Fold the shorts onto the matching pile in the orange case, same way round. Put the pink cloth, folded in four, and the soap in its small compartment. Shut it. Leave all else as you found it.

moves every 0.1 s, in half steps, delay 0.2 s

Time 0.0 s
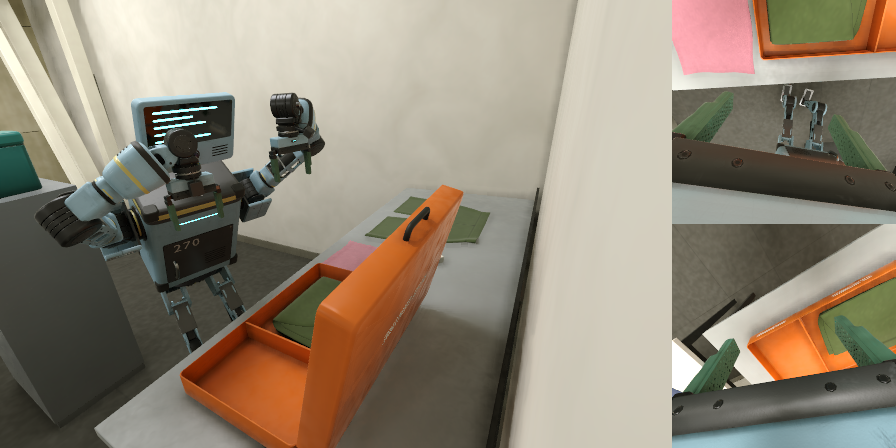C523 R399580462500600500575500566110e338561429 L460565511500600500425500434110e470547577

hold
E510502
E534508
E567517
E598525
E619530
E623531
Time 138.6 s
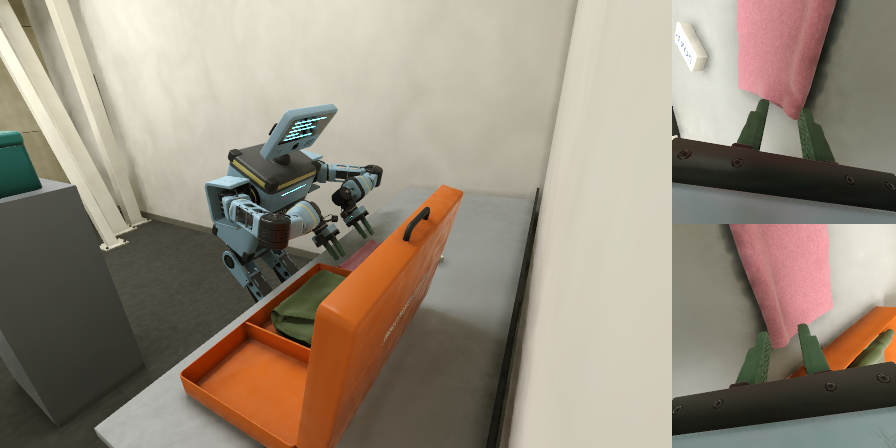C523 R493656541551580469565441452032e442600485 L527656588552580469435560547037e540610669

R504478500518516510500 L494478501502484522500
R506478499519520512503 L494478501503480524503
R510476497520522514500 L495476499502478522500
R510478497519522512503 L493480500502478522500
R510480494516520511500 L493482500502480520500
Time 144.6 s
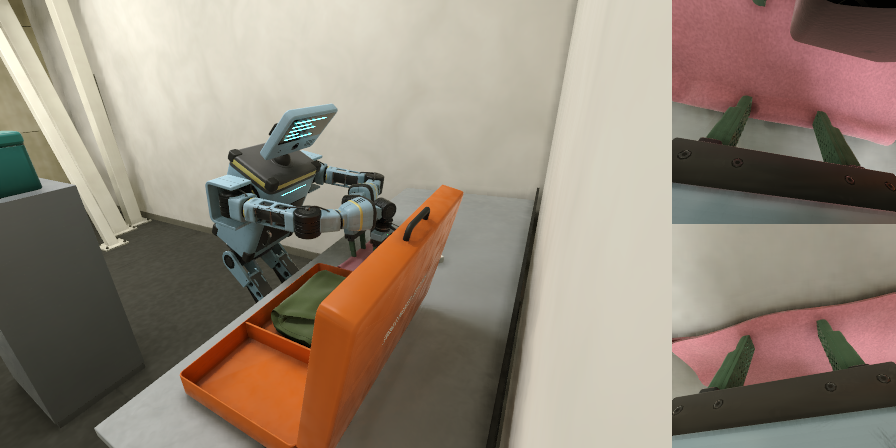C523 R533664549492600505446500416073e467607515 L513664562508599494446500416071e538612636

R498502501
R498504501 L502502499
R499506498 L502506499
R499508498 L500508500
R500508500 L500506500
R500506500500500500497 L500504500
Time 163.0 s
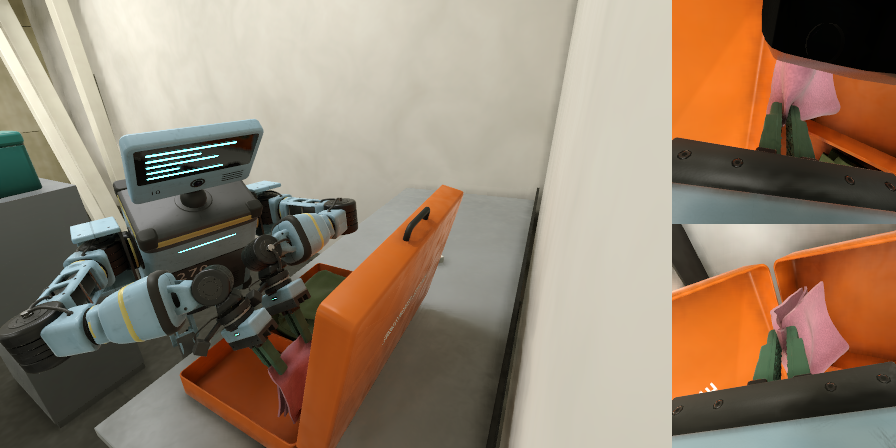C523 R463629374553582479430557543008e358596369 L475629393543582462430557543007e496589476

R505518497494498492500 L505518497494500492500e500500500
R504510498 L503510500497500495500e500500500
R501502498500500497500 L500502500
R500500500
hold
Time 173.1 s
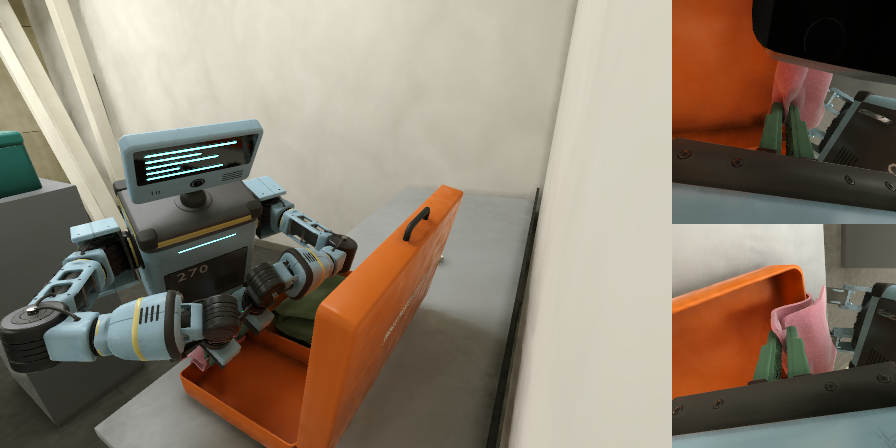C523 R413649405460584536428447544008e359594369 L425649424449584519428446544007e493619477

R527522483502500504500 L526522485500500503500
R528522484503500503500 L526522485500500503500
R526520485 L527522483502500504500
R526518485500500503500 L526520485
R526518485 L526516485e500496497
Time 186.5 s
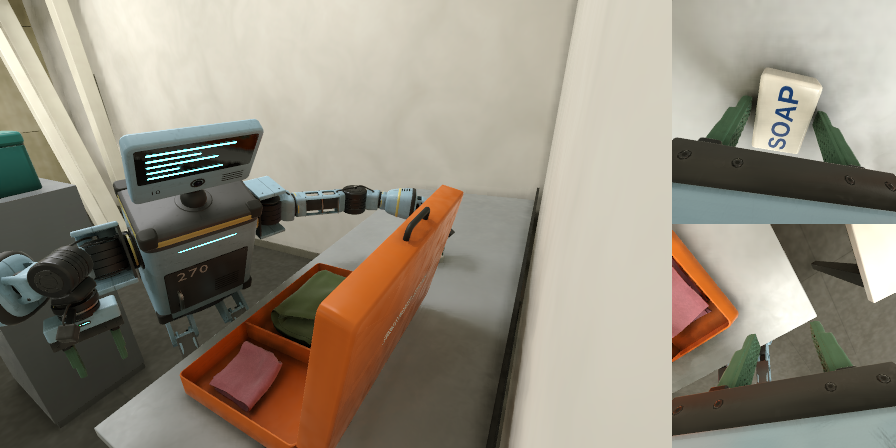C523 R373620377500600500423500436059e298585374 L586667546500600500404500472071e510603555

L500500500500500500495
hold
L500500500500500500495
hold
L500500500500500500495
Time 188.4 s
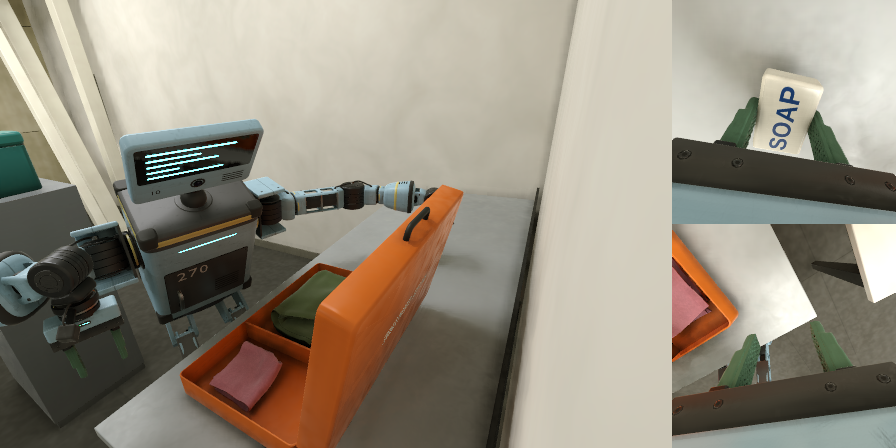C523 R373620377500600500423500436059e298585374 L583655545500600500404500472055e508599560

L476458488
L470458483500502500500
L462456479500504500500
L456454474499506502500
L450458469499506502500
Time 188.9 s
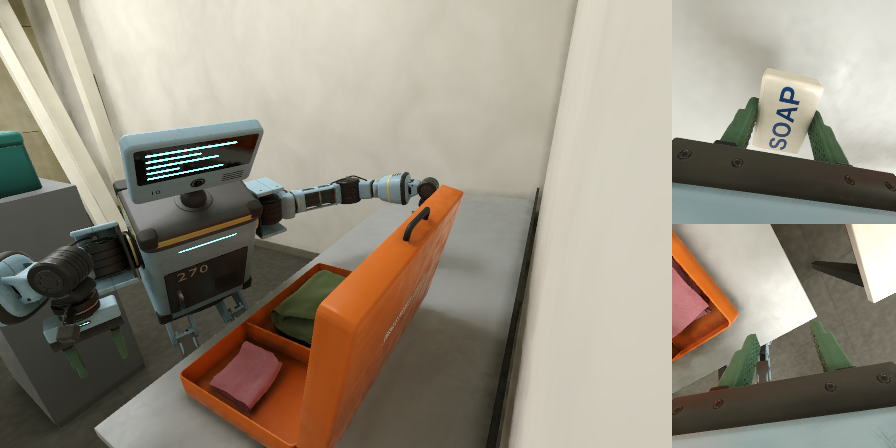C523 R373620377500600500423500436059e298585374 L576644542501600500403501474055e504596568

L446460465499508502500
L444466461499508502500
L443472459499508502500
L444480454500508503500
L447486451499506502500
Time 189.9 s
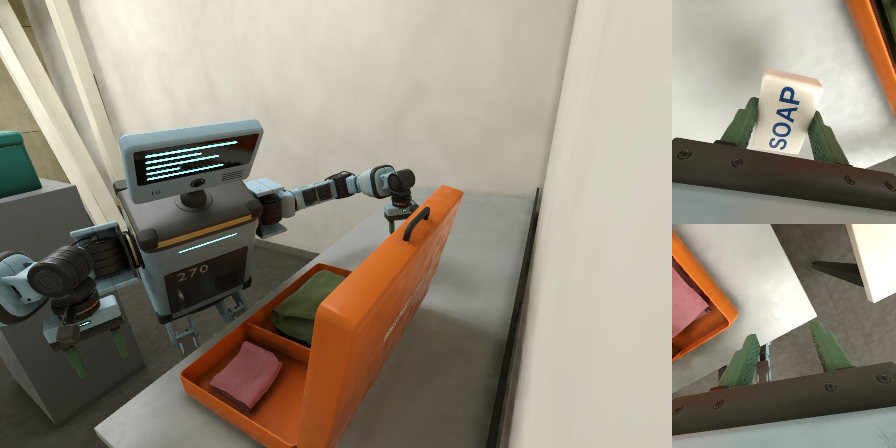C523 R373620377500600500423500436059e298585374 L546630518501600500401501487055e499594576

L443492435500508503500
L441494430499508502500
Re502500501 L441494430500508500500e520496467
L441494430500508500500e523494462
Re502500501 L440496428499508502500e524494455
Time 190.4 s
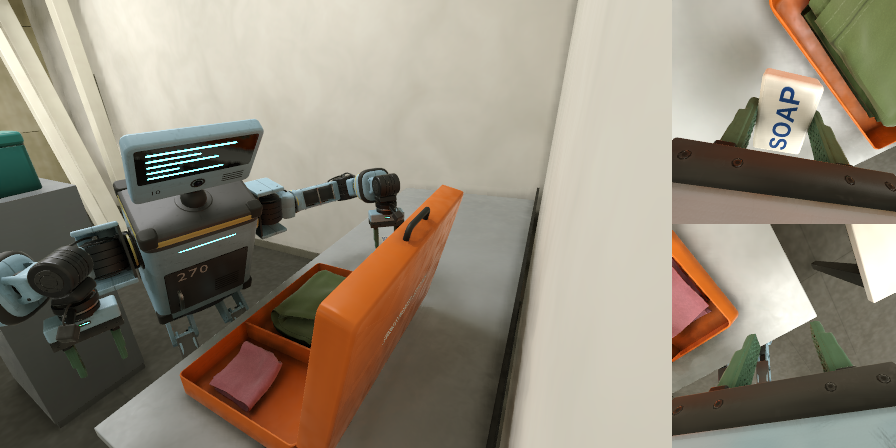C523 R373620377500600500423500436059e298585374 L530629500500600500400500494055e504594569

L442498429499508502500e525498451
L442496429500510500500e526494444
L442498429500510500500
L445498429499510502500
L448502428499512502500
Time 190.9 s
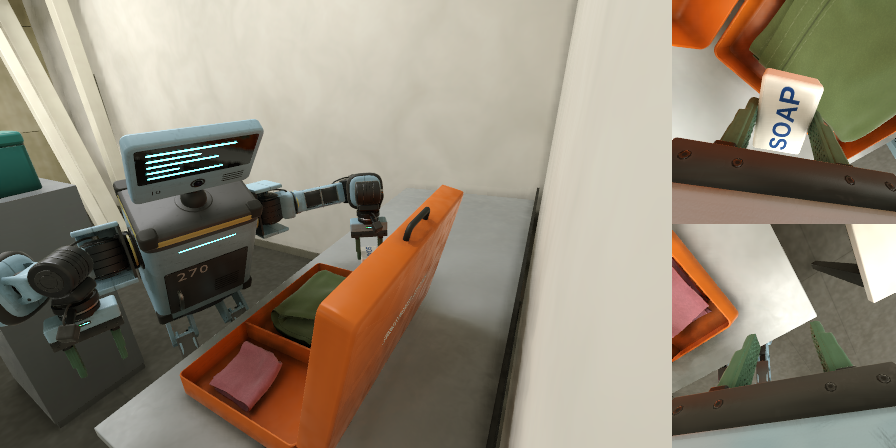C523 R373620377500600500423500436059e298585374 L514628480501600500400501502055e510593554

L449502427500512500500
L452502427500512500500
L451502424500514500500
L454504423499514502500e505492419
L457504423499514502500
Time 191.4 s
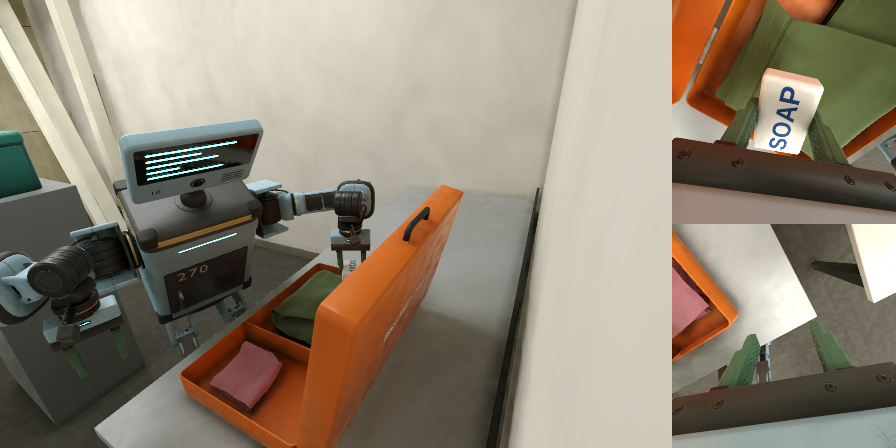C523 R373620377500600500423500436059e298585374 L500629460500600501401500514055e514593533

L459504424498514499500
L459506424498514499500
L462506427500514500500
L463506428500514500500
L465506430499512502500
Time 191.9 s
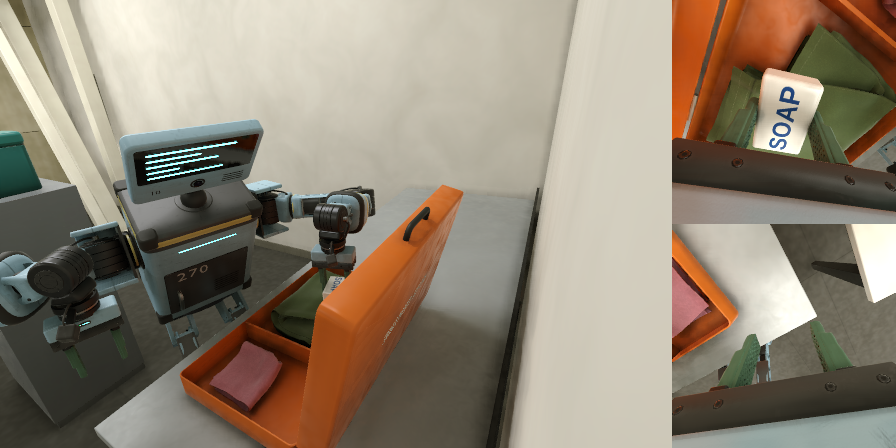C523 R373620377500600500423500436059e298585374 L488630439500600501404500527055e513592510

L466508431497512500500e478496433
L468508435498512499500e475496436
L470506436498512499500e473494439
L471508437500510500500
L473510442500508500500
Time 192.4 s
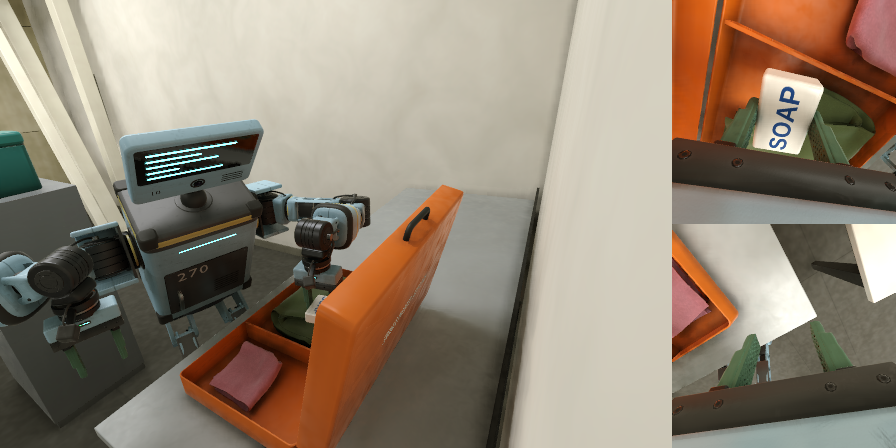C523 R373620377500600500423500436059e298585374 L479632420500600500408500539055e506592491

L476514447500508500500
L476514447498508499500
L479518449497508500500
L480524452497506500500
L483526455500506500500
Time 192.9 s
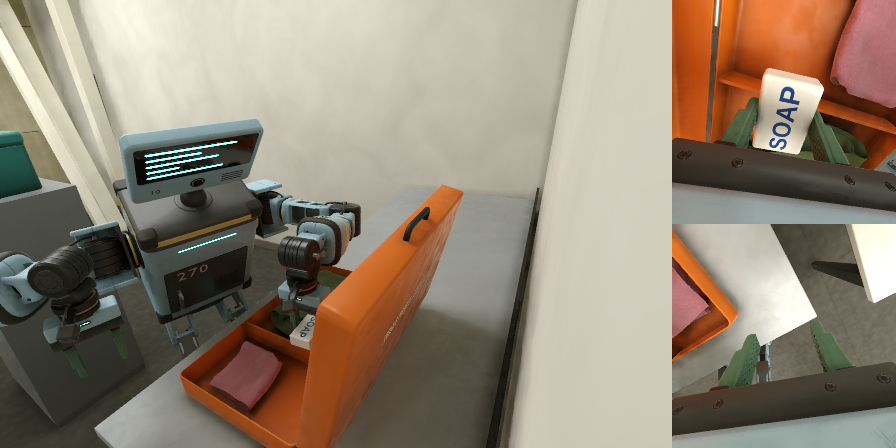C523 R373620377500600500423500436059e298585374 L472636405500600500411500546055e497593477

L483526458500506500500
L486526460498504499500
L488526464498504499500
L490524468500504500500
L491520470500504500500
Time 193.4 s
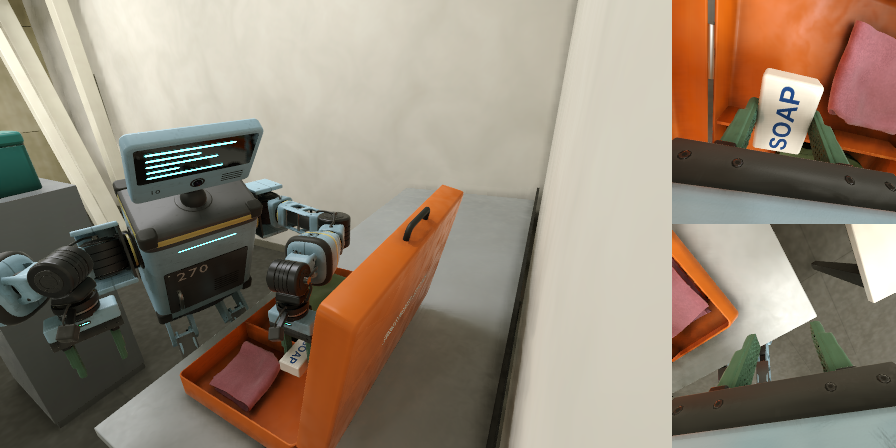C523 R373620377500600500423500436059e298585374 L468643394500600500413500550055e489596467

L492518472
L491516477498502499500
L495508488
hold
hold
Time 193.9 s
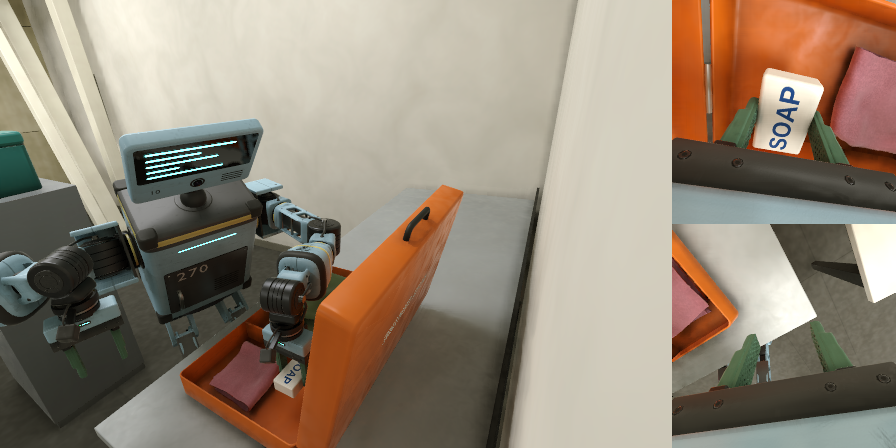C523 R373620377500600500423500436059e298585374 L466648387500600500415500552055e483599462

hold
hold
L500510500
L500522500
L498532499e498510499
L498536499
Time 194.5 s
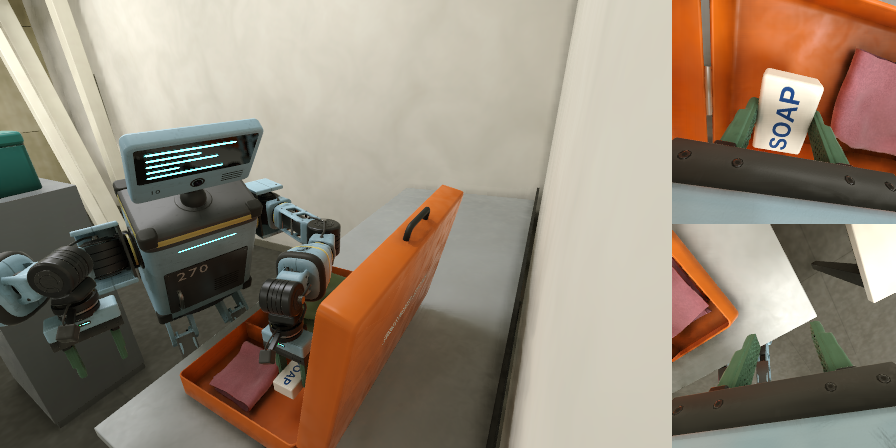C523 R373620377500600500423500436059e298585374 L466650387501600500415501552055e483600462

L500538497
L500538497502500501500
L498534499
L498526499
L500512500
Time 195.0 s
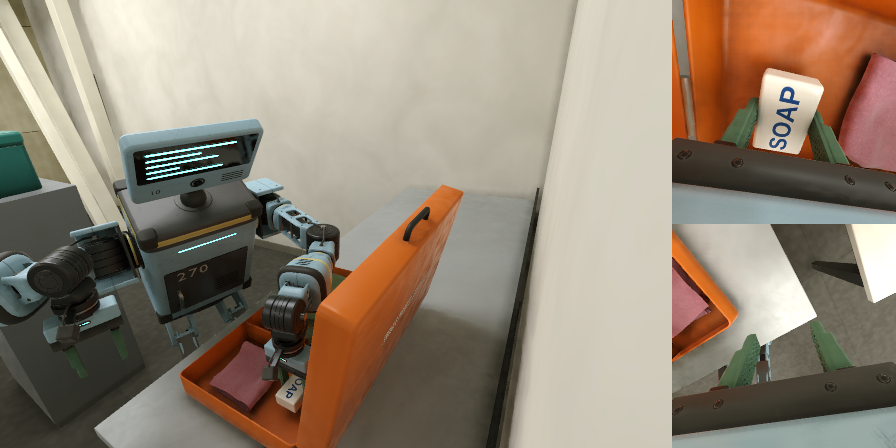C523 R373620377500600500423500436059e298585374 L466660387500600501415499552055e481604462

hold
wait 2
L500500500
L500502500
L500504500
L498506499
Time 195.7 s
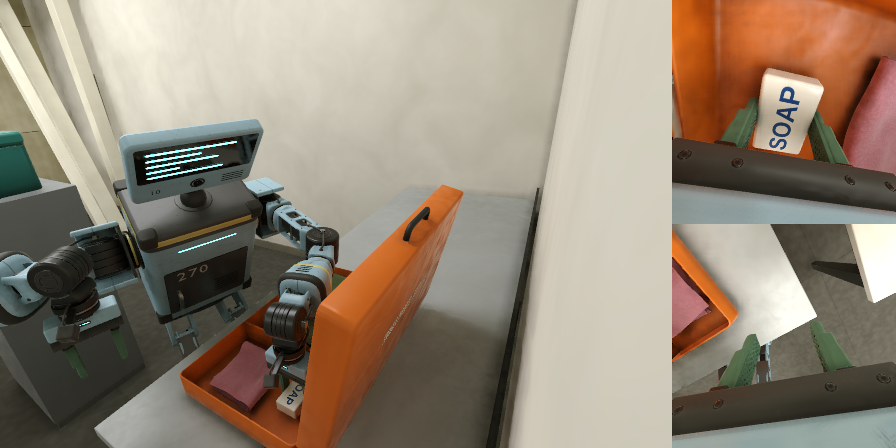C523 R373620377500600500423500436059e298585374 L466662387500600501415500552055e481606462

L498506499
L500504500
L500504500
L500504500
L500504500
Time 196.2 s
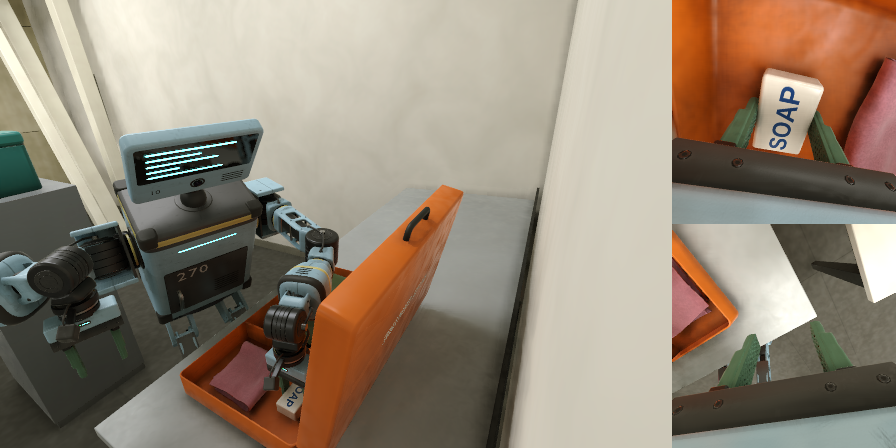C523 R373620377500600500423500436059e298585374 L465664387500600501415500552055e481606461

L500504500
L500506500
L499506502499502502500
L500500500499500502500
hold
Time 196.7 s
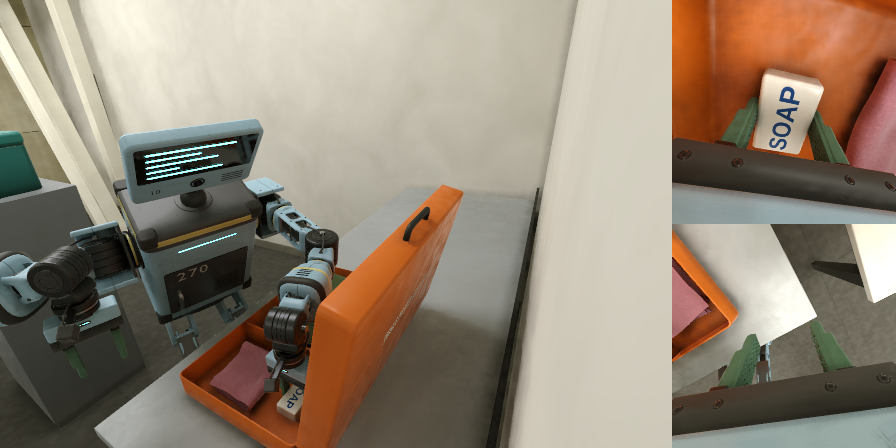C523 R373620377500600500423500436059e298585374 L466665387500600500415500552055e481607462

hold
hold
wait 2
L499500502500502500500
L499500502500502500515
L502500501500500500504
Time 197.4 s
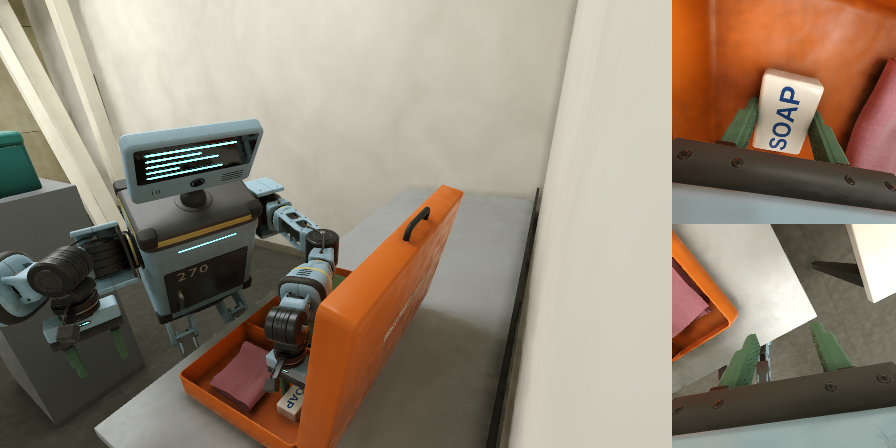C523 R373620377500600500423500436059e298585374 L465665387500600500415500553055e481607462

L502498501500500500515
hold
L499494502
L499478502
L499458502
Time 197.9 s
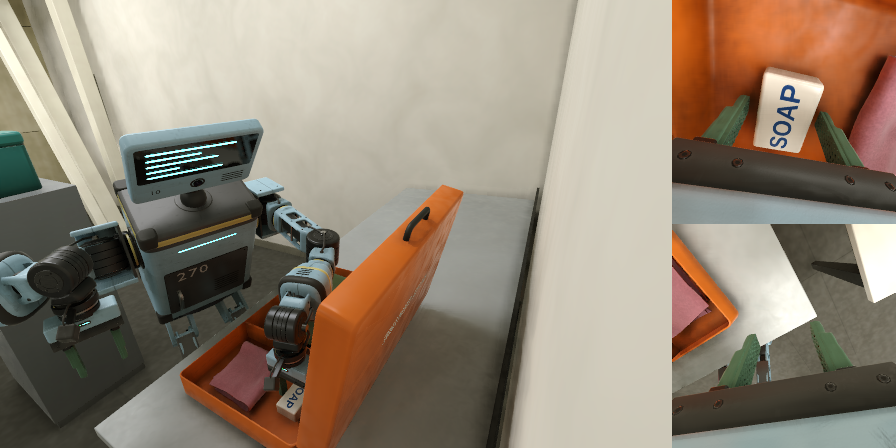C523 R373620377500600500423500436059e298585374 L465664387500600500415500553077e482607462

L499440502498500499500
L499432504498500499496
L501424506498500496500
L502426510496500492495e511458506
L502436510495500491500e512458510
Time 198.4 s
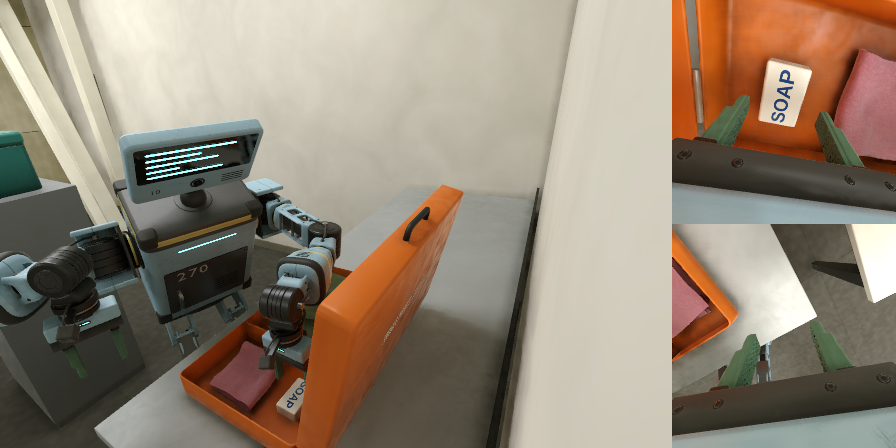C523 R373620377500600500423500436059e298585374 L465648388502600499415502553073e484599463

L501448508495500493500
L501470506
hold
hold
hold
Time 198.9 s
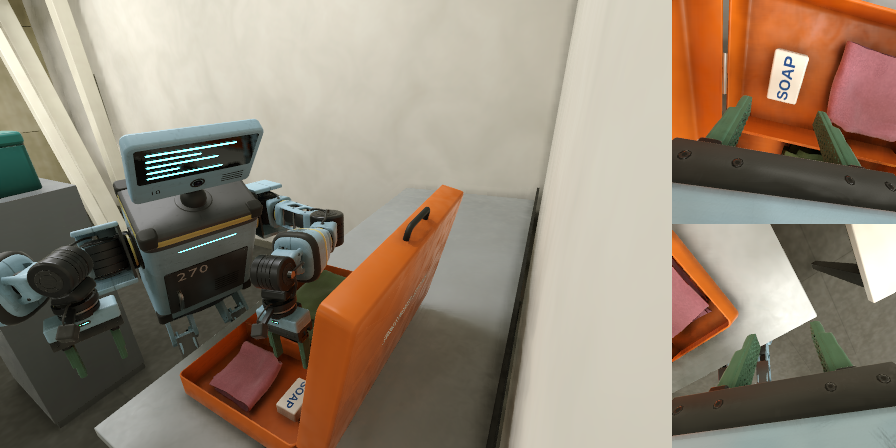C523 R373620377500600500423500436059e298585374 L466637390506600495415508553072e486592465

L503488503500500497496
L505474507498500493500
L507462511496498492497
L508458512495498493495
L513452513495500491497
L514448514495500491495
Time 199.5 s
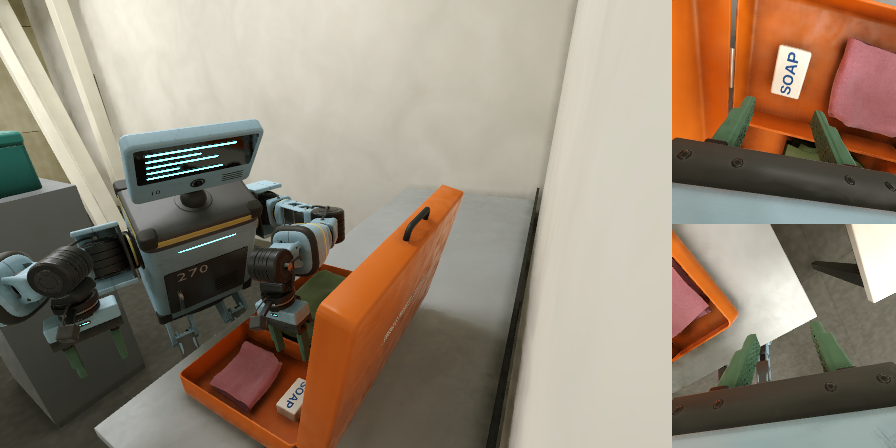C523 R373620377500600500423500436059e298585374 L467630391511599493415513552063e487588467

L515442513493500489500
L519440515495500488496e509460520
L522434518493500486500e508454519
L523432519493500486496e508456522
L526430519493498486500e506446528
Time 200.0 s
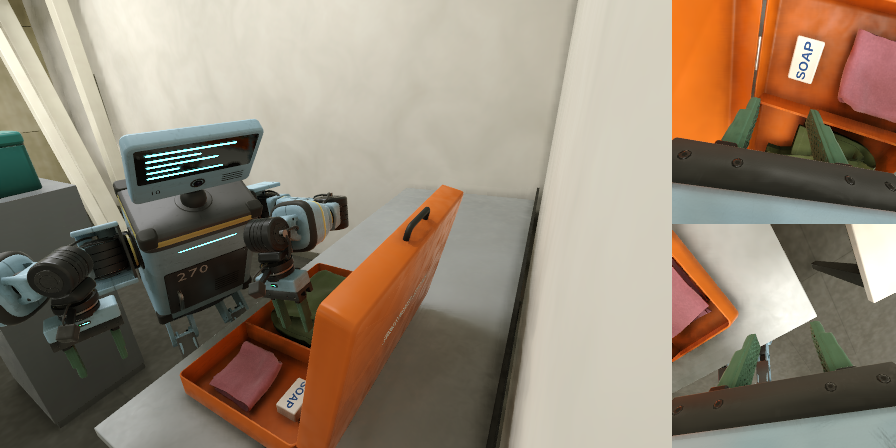C523 R373620377500600500423500436059e298585374 L471615396521597487417525551054e490578471

L529426519493498486496e503440531
L533424520493500486500e505450532
L536422519491500485497e504460529
L539420519491500485500e503462531
L542420519491500485497
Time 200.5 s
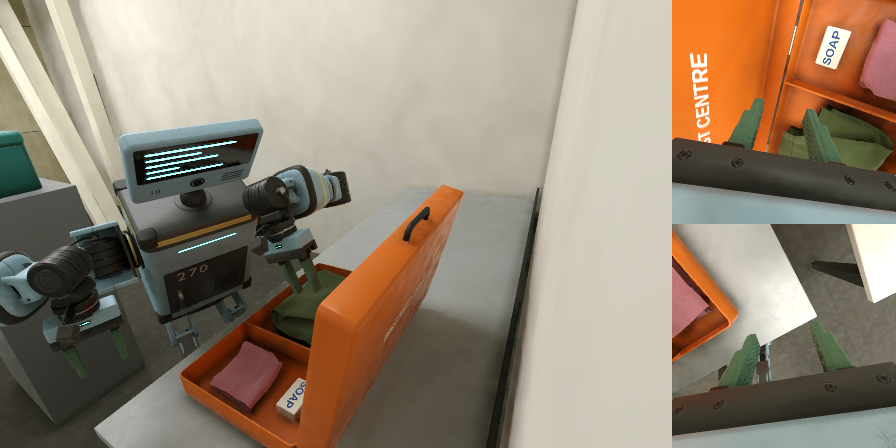C523 R373620377500600500423500436059e298585374 L479595401534592480421539548043e492565479

L546422517491500485500
L547424515491500485497
L550428515492500488500
L551432514493500489500
L552438512493500489500
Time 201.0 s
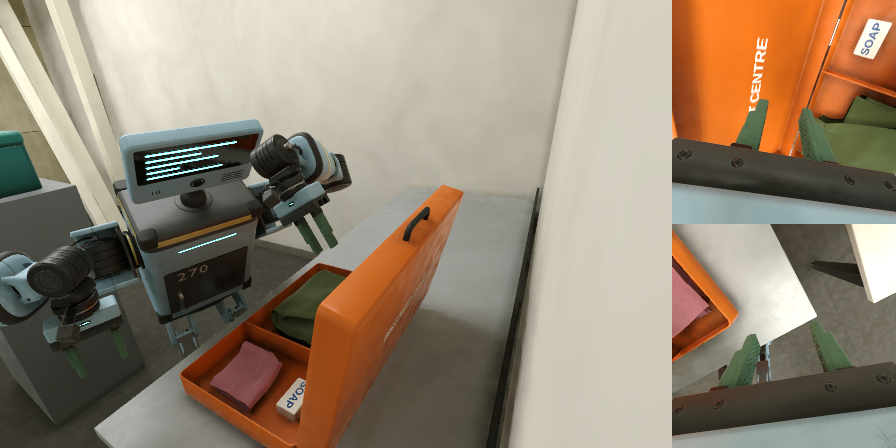C523 R373620377500600500423500436059e298585374 L491573406546585473428553544037e492556487

L555440509495500491496e495476519
L560444503496500492500e491476511
L562448497496500492500
L562460491497500495500
L560472487497500495500
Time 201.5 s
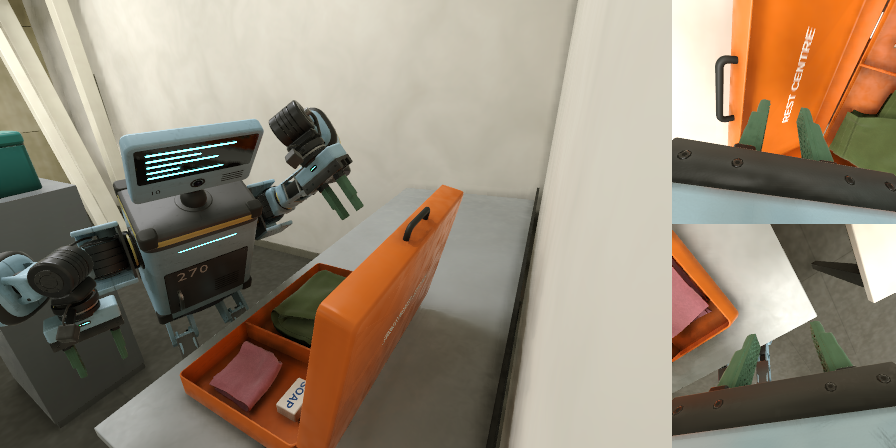C523 R373620377500600500423500436059e298585374 L507556408552579469432561541033e491551490

L557482485
L550494484
L546502481
L542504480498500499500
L537508481
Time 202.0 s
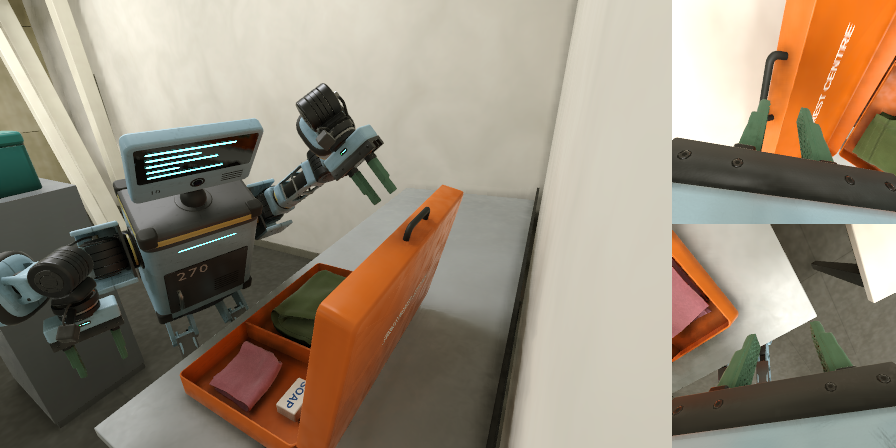C523 R373620377500600500423500436059e298585374 L522551404554577467434563540033e487551486

L528508484
L515504491
hold
L500500500
hold
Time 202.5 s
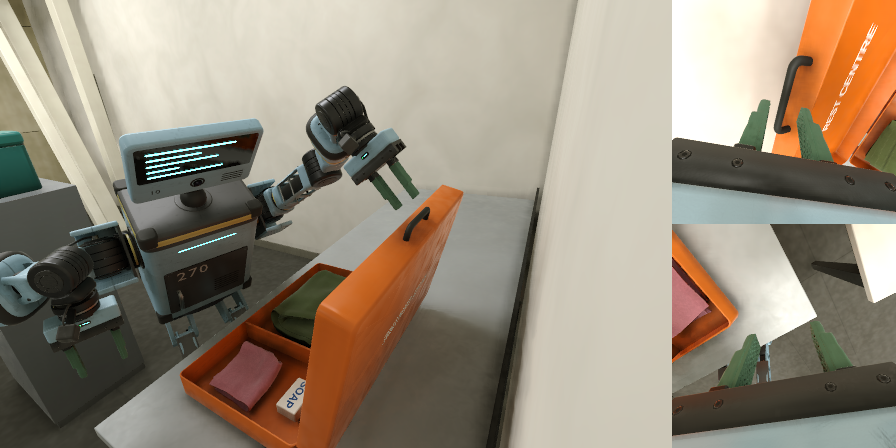C523 R373620377500600500423500436059e298585374 L529552400555577467434564540033e485552482

hold
L503502500
L506506499498500499497
L507508501
L507510501
L507510498
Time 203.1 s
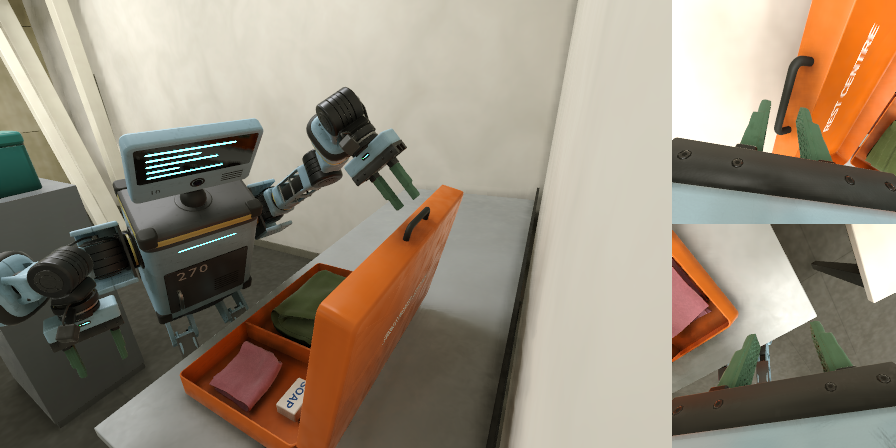C523 R373620377500600500423500436059e298585374 L530553400555576466435565539030e486553482

L507508498
L507508498
L507508501
L507508501
L507508498
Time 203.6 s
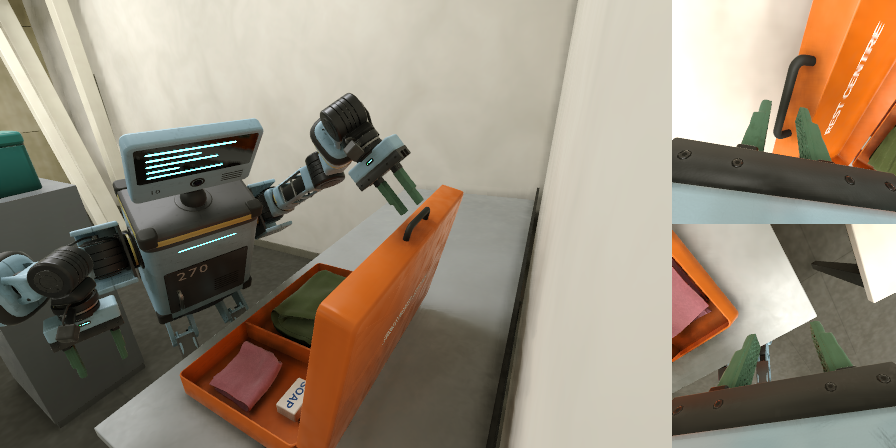C523 R373620377500600500423500436059e298585374 L532556400555576466435565540030e488554482

L507510495
L505510497
L507510498
L507508498
L505508497
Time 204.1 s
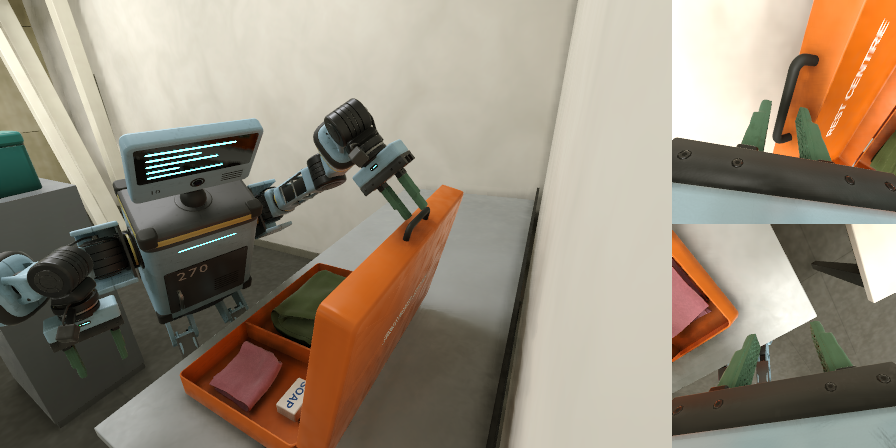C523 R373620377500600500423500436059e298585374 L534558399555576466435565539030e488556482

L505508497
L507508495
L507508495
L504508495
L505508497
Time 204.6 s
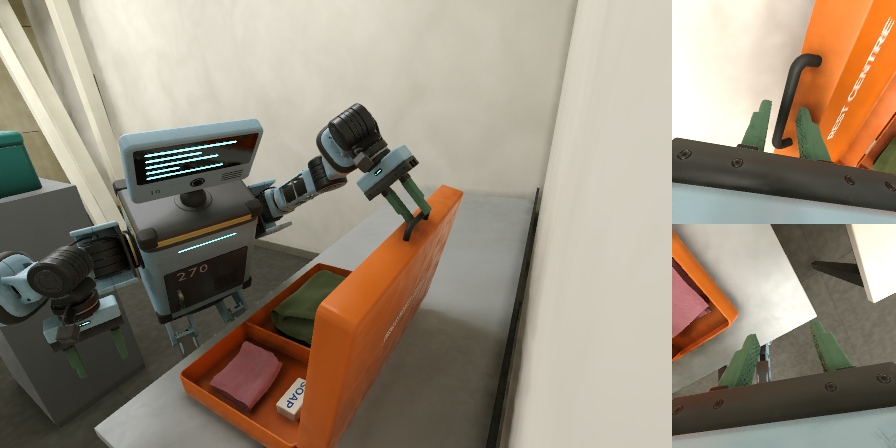C523 R373620377500600500423500436059e298585374 L536560398555576466435565539030e489557481

L504506498
hold
hold
L501502498500500500495
hold
L501502498500500500495
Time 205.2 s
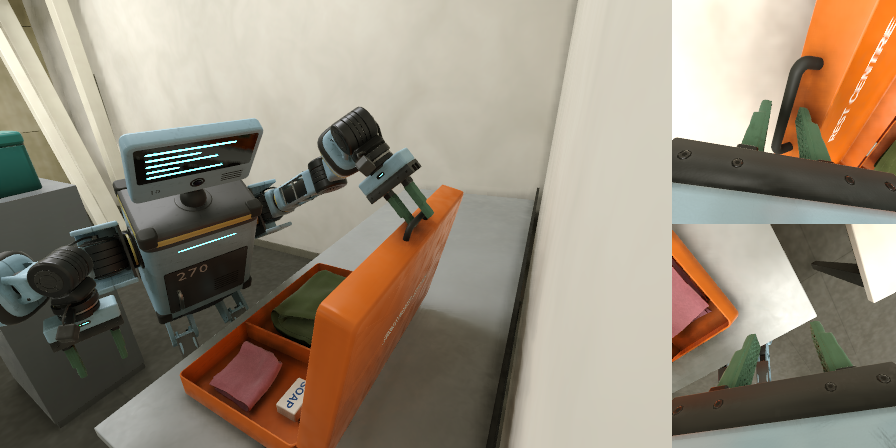C523 R373620377500600500423500436059e298585374 L536561398555576466435565539029e489557481

L502500501500500500495
L499500502500500500495
L500500500500500500495
L500500500500500500495
L500500500500500500496
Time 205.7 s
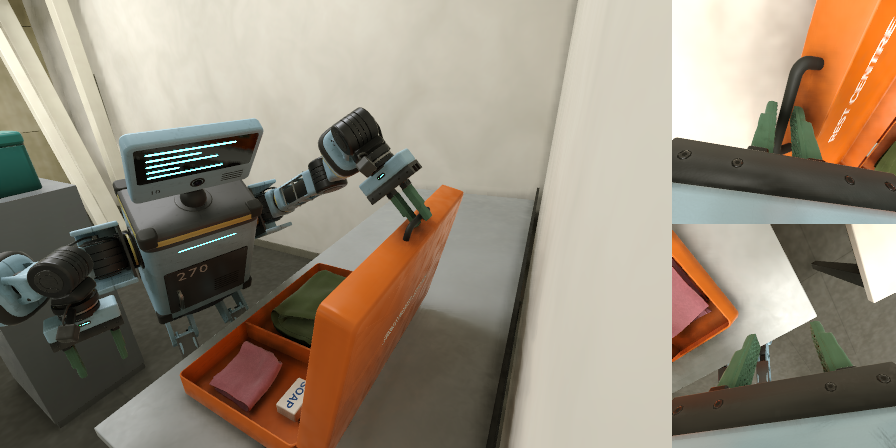C523 R373620377500600500423500436059e298585374 L536562398555576466435565540014e489558481

L500498500500500500497
hold
L500498500500500500497
L500498500498500499497
L500498500498500499497
L500498500500500500497
L500498500500500500497
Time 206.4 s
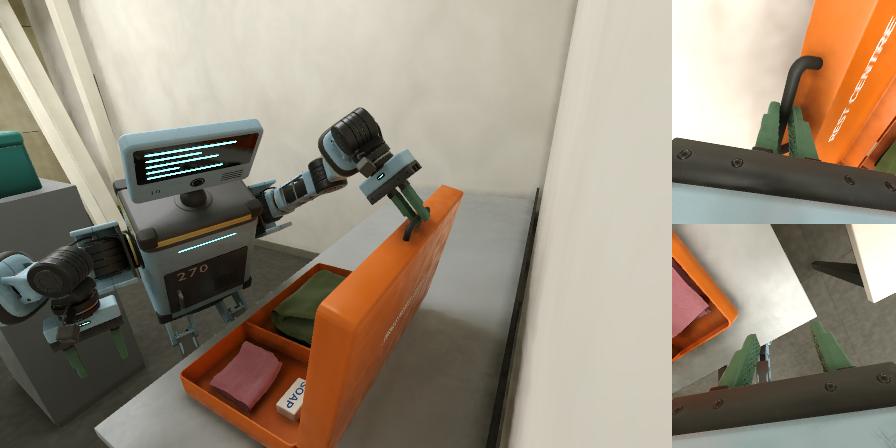C523 R373620377500600500423500436059e298585374 L536562398555576466435565540012e489558481

L500498500500500500505
L499498502
L493496505
L485494509498498499500e506490518
L480490512
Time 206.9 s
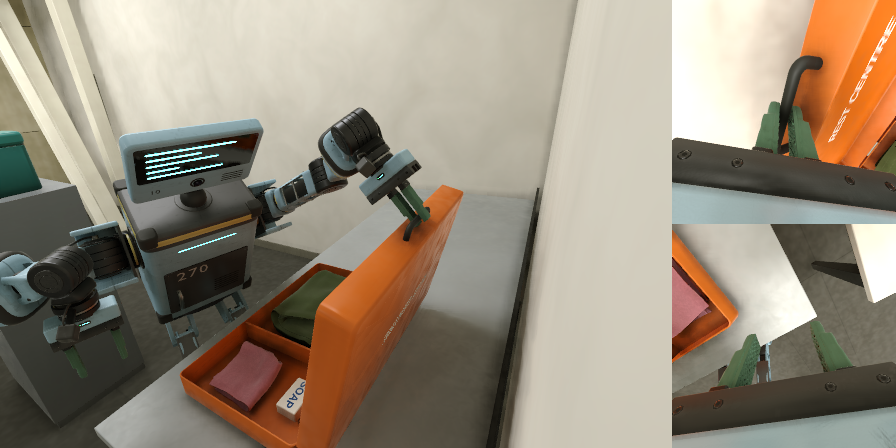C523 R373620377500600500423500436059e298585374 L536562398555576466435565540012e489558482

L474490515498500499500
L472490516
L470490517497500500500
L466490519497500500500
L465490520496500499500
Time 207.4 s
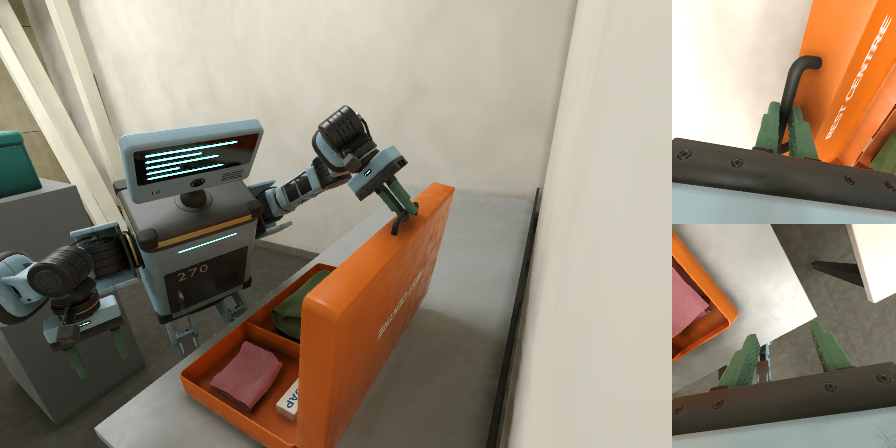C523 R373620377500600500423500436059e298585374 L529560402557575466436567539012e492556488

L466492519
L466494519498500499500
L468496517498500499500
L470498517
L472498516497500500500
